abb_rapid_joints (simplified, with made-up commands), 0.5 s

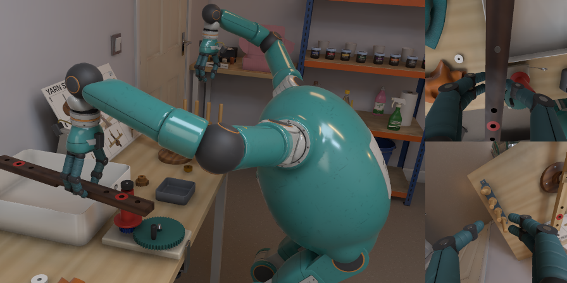R joints 151 96 -89 107 120 -109 -19, 420 -320 237, 1 1 -100, 41 91 1, 42, tips 0 -30 145, 12 29 147, -12 29 147. L joints 126 106 -80 88 -75 103 -90, 465 507 169, 4 0 -100, -20 -98 -1, 28, tips 0 22 145, 12 -23 146, -12 -23 146. Torso joints 360. Base. Camera 22 1222 617, 21 -90 -38, -97 -25 6
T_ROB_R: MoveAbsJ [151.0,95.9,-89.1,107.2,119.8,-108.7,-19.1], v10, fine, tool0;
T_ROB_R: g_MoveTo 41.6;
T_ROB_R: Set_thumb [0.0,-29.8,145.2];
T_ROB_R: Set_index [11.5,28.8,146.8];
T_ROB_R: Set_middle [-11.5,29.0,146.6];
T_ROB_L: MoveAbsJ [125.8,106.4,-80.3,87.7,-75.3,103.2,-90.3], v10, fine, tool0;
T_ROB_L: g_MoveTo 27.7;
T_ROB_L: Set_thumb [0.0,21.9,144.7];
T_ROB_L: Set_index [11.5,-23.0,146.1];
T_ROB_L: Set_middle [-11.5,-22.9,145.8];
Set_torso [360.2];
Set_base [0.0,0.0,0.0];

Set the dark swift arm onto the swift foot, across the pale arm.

T_ROB_R: MoveAbsJ [151.1,95.9,-89.0,107.2,119.8,-108.8,-19.1], v10, fine, tool0;
T_ROB_R: g_MoveTo 42.0;
T_ROB_R: Set_thumb [0.0,-29.5,145.1];
T_ROB_R: Set_index [11.5,28.6,146.7];
T_ROB_R: Set_middle [-11.5,29.4,146.6];
T_ROB_L: MoveAbsJ [136.2,100.3,-80.5,96.0,-69.2,108.4,-93.4], v300, fine, tool0;
T_ROB_L: g_MoveTo 13.1;
T_ROB_L: Set_thumb [0.0,-4.6,132.8];
T_ROB_L: Set_index [11.5,-1.1,138.0];
T_ROB_L: Set_middle [-11.5,-1.1,138.1];
